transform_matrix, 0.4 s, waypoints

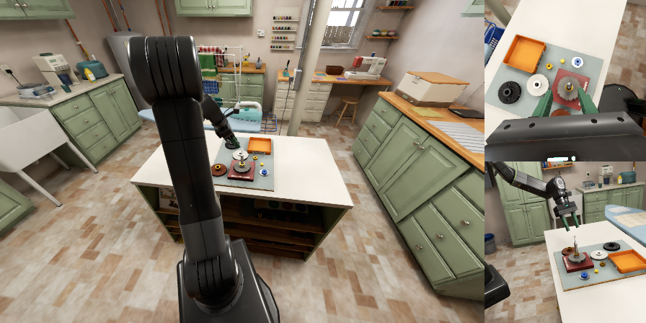R 524 -224 212, -4 -49 -87, -100 8 0, 49. Camera -90 -30 669, 70 -26 -67, -35 -94 0
matrix: -0.066 -0.997 -0.038 0.524 -0.867 0.077 -0.492 -0.224 0.494 0.000 -0.870 0.212; gripper: 0.049

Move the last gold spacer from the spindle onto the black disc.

matrix: -0.065 -0.997 -0.041 0.513 -0.863 0.077 -0.499 -0.252 0.500 0.003 -0.866 0.163; gripper: 0.046
